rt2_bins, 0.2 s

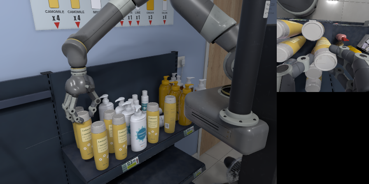R 412 482 243, -1 3 -100, -26 97 3, 54, tips 0 -34 175, 30 23 175, 0 44 179, -30 22 176. Base. Camera -368 568 601, 86 -38 -33, -41 -91 -3

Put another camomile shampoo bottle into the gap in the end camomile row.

0 132 113 109 127 128 130 189 128 128 128 128 128 128 128 128 128 128 128 128 128 128 128
